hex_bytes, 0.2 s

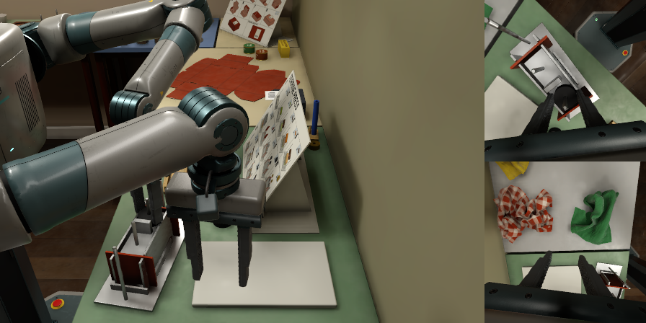R -39 511 480, 0 100 0, -98 0 19, 60. L -222 650 796, 0 100 0, -76 0 66, 51. Base. Camera 758, -1 54 84, 100 1 0

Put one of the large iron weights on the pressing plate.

80080080080080080087F7FE7FB80A8008008007B9800800800
